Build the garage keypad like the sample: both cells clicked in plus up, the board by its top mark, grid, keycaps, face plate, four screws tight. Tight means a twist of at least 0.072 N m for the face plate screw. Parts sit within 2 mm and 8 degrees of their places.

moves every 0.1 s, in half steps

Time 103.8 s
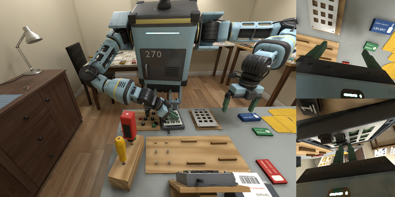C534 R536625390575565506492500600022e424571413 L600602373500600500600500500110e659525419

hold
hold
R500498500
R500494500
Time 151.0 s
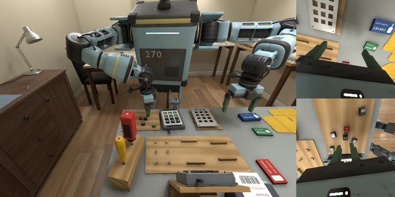C534 R495620394500600500488500599026e424532399 L600602373500600500600500500110e659525419

R483538504500528500500
R494524501
hold
hold
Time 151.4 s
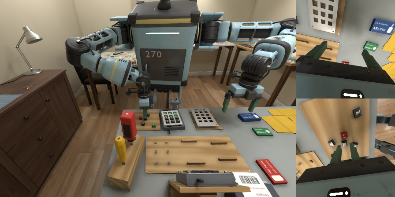C534 R492625395500600500500500600026e423536400 L600602373500600500600500500110e659525419

hold
R499508496500500500495
R497514494
R499516496
R500514498500498500500
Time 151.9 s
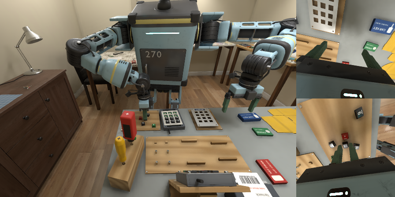C534 R492627394500600500500500600021e423538400 L600602373500600500600500500110e659525419

R500510500
hold
hold
R500500500500500500489
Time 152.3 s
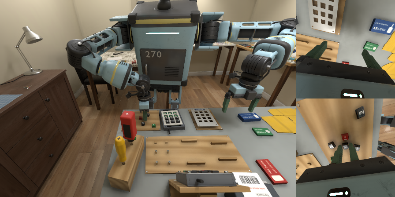C534 R492629394500600500499500600021e423539400 L600602373500600500600500500110e659525419

hold
hold
hold
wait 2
R500472500
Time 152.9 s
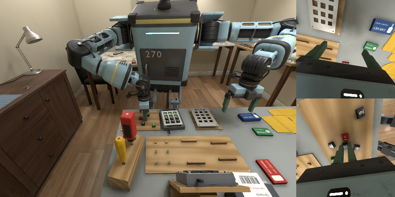C534 R492629394500600500499500600013e423539400 L600602373500600500600500500110e659525419

R506446501
R538442501
R572454506502498502500e565476471
R598472506502494502500e592490464
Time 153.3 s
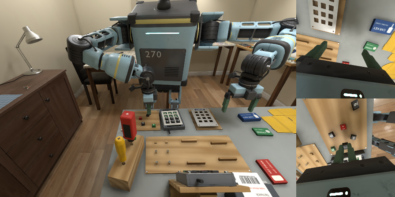C534 R500618394500600500499500600013e429533397 L600602374500600500600500500110e659525419

R612490505500494500500e603508470
R614500508500496500500e608518477
R610500507500496500500e607516487
R594510507500496500500e590520494
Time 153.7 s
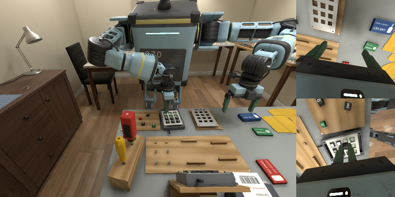C534 R524617396499600501495499600013e452535392 L600602373500600500600500500110e659525419

R572520504e571520500
R542534504
R518536500498498498500
R504524501
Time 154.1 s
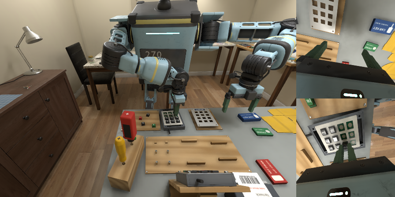C534 R535623396499600500494500600013e463540392 L600602373500600500600500500110e659525419

hold
hold
hold
R500502500
R502502498
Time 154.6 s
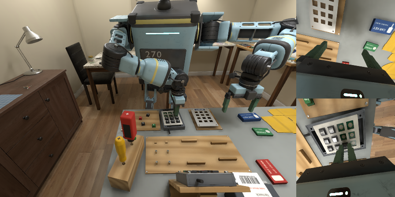C534 R535624396500600500493500600013e463541392 L600602373500600500600500500110e659525419

R502502498500500502500
R502504500
R500508502
R500510500
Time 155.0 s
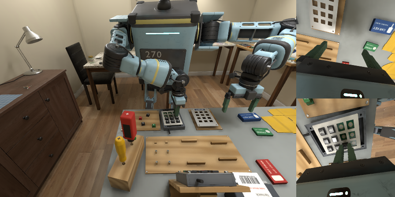C534 R535625396499600499493500600013e464542392 L600602373500600500600500500110e659525419

hold
R500502500
hold
hold
R500500500500500500510
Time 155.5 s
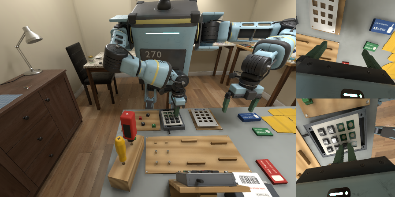C534 R535625396499600499493500600013e464542392 L600602373500600500600500500110e659525419

hold
hold
hold
hold
R500500500500500500492
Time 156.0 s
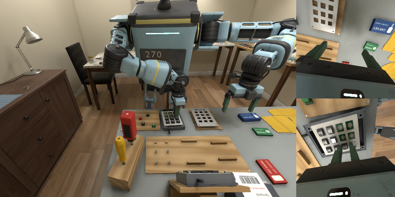C534 R535625396499600499493500600023e464542392 L600602373500600500600500500110e659525419

hold
hold
hold
hold
R500478500
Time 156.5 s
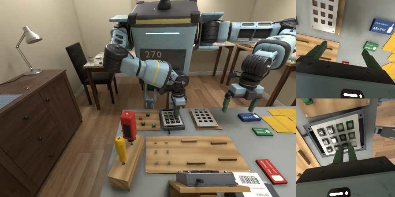C534 R535625396499600499493500600015e464542392 L600602373500600500600500500110e659525419

R492458501500504500500
R454460508500516500500
R415474514500528498513e415474498
R397488516500534498500e400480506
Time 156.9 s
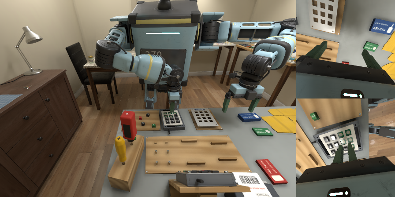C534 R526618398499600499504501600021e453537392 L600602373500600500600500500110e659525419

R395496516502536500500e399488514
R399500518502536500500e400494520
R405504517502532500500e404496525
R423512514500526500500e424502526
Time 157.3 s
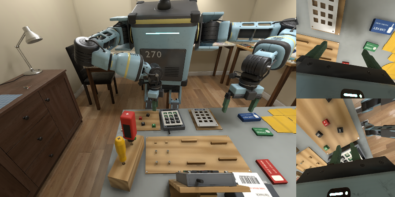C534 R504618402500600500530500595028e432535396 L600602373500600500600500500110e659525419

R444524508500520500500e449510521
R469534506
R488538502502504500500
R498524500
